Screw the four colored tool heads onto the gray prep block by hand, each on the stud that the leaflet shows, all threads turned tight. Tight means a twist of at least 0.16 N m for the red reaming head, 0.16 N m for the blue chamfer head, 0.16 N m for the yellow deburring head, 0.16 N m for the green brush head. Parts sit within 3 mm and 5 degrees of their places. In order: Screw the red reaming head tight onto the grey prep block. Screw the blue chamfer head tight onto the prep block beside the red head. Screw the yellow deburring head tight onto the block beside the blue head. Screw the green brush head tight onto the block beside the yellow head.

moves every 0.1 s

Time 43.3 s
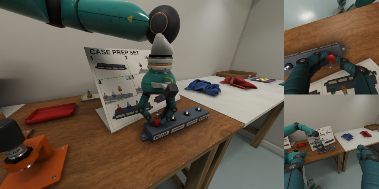C522 R574452220482534592598504518126t500425646i512574647m488574647e602503150 L510546313500600500400500496016t500517644i512484646m488483646e440470333 E541522

L500499501500532500500
L500499501500512500500
Lt500487495i500510497m500511496
Lt500489495i500508497m500509496
Lt500491497i500507498m500508498
L500499501500498500500t500497499i500503499m500503499
L501499501500492500500t500501500i500499500m500499500
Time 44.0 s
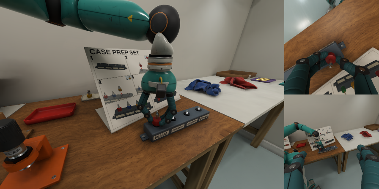C522 R574452220482534592598504518126t500425646i512574647m488574647e602503150 L510546313500600500401500514018t500518645i512483647m488482646e440469333 E541522

L501500501500474500500t500502500i500498500m500498500
L500500500500455500500t500503500i500497500m500497500
L500500499500446500500i500497500m500497500
L500500499500445500500e500500500
L501500500500444499500t500501500i500497500m500498500
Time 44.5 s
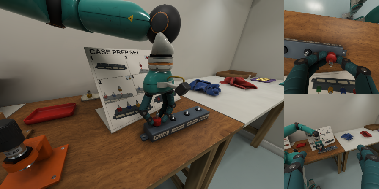C522 R574452220482534592598504518126t500425646i512574647m488574647e602503150 L510546313500600500419500441025t500521645i512480647m488479646e440470333 E541522

L501500500500444499500t500502500
L500500500499444500500
L500500500499445500500m500499500e501500500
L500500500500445500500
L500500500500444500500
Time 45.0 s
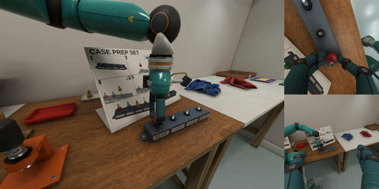C522 R574452220482534592598504518126t500425646i512574647m488574647e602503150 L510545314500600500509500400029t500523645i512477647m488477647e440470333 E541522

L501500500500444500500
L501500500500444500500
L501500500500444500500
L500500500500444500500t500501501e500500500
L500500500500444500500
